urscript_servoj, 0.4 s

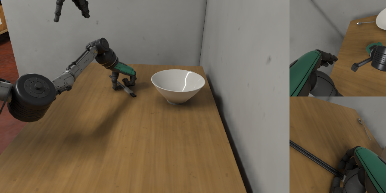R joints 71 23 -51 69 26 -72 45, 721 -160 -5, 0 -1 -100, 99 -17 1, 10, tips 17 29 106, 18 64 107, 6 43 74, -10 40 66, -22 39 60. L joints 114 13 -72 83 61 -97 64, 593 -37 278, 0 0 -100, -100 0 0, 96, tips 15 12 123, 21 -106 124, 4 -106 125, -13 -107 122, -28 -104 102. Torso joints 142. Camera 169 -911 462, 58 66 -47, 75 -66 1
servoj([1.2468, 0.3939, -0.8858, 1.2081, 0.4584, -1.2488, 0.7772]) # right
rq_move(229) # right
set_thumb([0.017, 0.029, 0.106]) # right
set_index([0.018, 0.064, 0.107]) # right
set_middle([0.006, 0.043, 0.074]) # right
set_ring([-0.010, 0.040, 0.066]) # right
set_little([-0.022, 0.039, 0.060]) # right
servoj([1.9943, 0.2304, -1.2497, 1.4551, 1.0730, -1.6949, 1.1158]) # left
rq_move(0) # left
set_thumb([0.015, 0.012, 0.123]) # left
set_index([0.021, -0.106, 0.124]) # left
set_middle([0.004, -0.106, 0.125]) # left
set_ring([-0.013, -0.107, 0.122]) # left
set_little([-0.028, -0.104, 0.102]) # left
set_torso([0.142])

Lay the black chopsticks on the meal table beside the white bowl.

servoj([1.2450, 0.3929, -0.8878, 1.2032, 0.4592, -1.2485, 0.7757]) # right
rq_move(247) # right
set_thumb([0.018, 0.033, 0.107]) # right
set_index([0.019, 0.058, 0.108]) # right
set_middle([0.006, 0.044, 0.075]) # right
set_little([-0.021, 0.039, 0.060]) # right
servoj([1.9951, 0.2284, -1.2499, 1.4510, 1.0729, -1.6940, 1.1138]) # left
